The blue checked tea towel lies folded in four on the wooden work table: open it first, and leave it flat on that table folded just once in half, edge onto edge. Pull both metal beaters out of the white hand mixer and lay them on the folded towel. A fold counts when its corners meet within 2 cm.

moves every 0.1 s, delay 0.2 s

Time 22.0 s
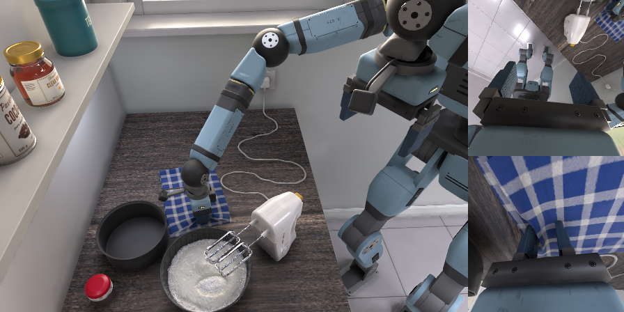C544 R469711400501600495474505597030e522606464 L550583346500600500442500581094e630557290

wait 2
R500501500500501500496
hold
R500500500500500500496
hold
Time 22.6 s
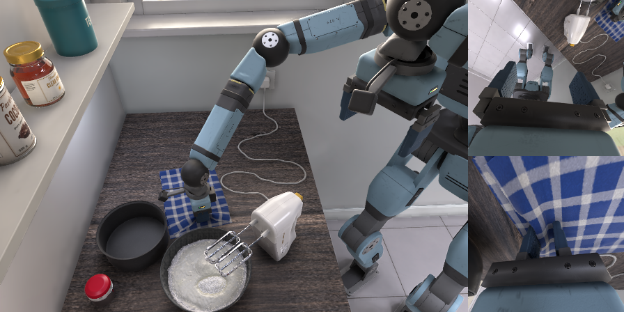C544 R469711400501600495474505597026e522606464 L549583346500600500442500581094e630557290

R500501500499500500496
hold
R500500500500500500496
hold
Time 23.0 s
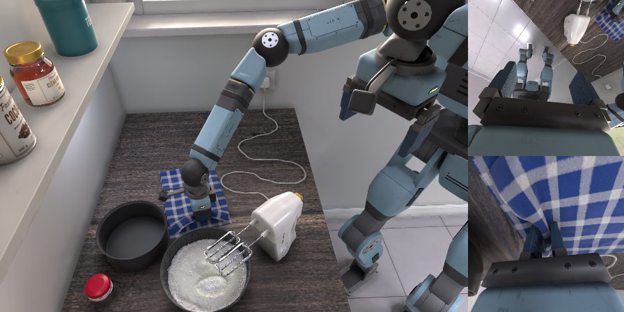C544 R469711400501600495475505597018e522606464 L549583346500600500442500581094e630557290

R500501500500500500496
hold
R500501500500500500497
hold
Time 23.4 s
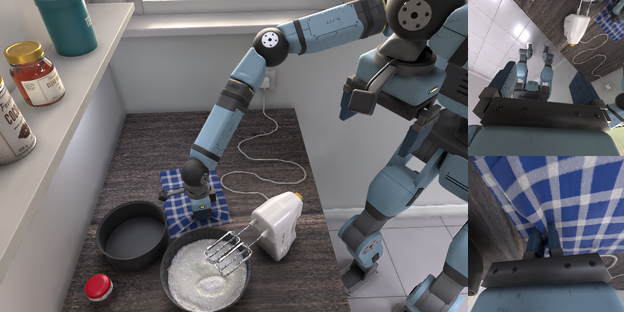C544 R469711400501600495475505597011e522606464 L549583346500600500442500581094e630557290

R500501500500500500497
hold
hold
hold
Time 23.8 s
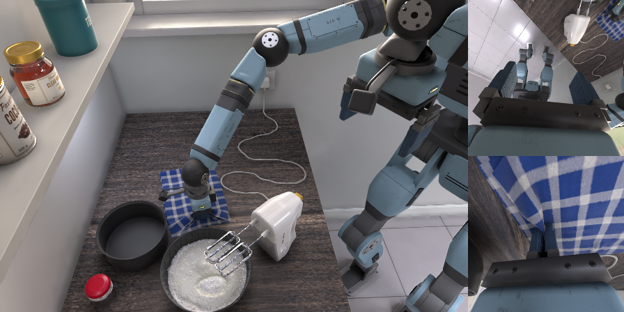C544 R469711400501600495475505597003e522606464 L549583346500600500442500581094e630557290

hold
R500500500500500500506
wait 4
R499492502501499500500
R498483505502498500500
